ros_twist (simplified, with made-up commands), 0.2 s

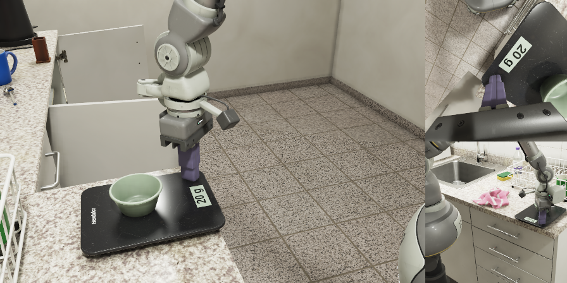R 526 -36 30, 0 0 -100, 0 100 0, 0. Camera 197 478 428, 42 -77 -48, -88 -47 -2

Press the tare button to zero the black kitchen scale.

twist: {linear: {x: 0.000, y: 0.000, z: 0.000}, angular: {x: 0.00, y: 0.00, z: 0.00}}
gripper: {position: 0.001}
